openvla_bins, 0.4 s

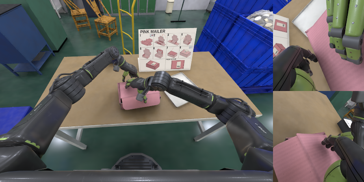R -4 19 610, -7 56 82, -73 -59 34, 96, tips 15 -23 117, 21 118 116, 4 118 117, -13 118 115, -28 114 95. L -37 -70 725, -5 66 75, -99 9 -14, 57, tips 15 2 124, 15 -96 125, 7 -44 74, -10 -40 66, -22 -39 59. Base. Head 0 52. Camera 1394, 0 -61 -79

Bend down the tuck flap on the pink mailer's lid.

127 127 118 131 128 136 255 128 128 128 128 128 128 128 128 128 128 128 128 128 128 128 128 128 128 128 128 128 152 128 128 128 128 128 128 128 128 128 128 128 128 128 128 128 128 128 128 128 128
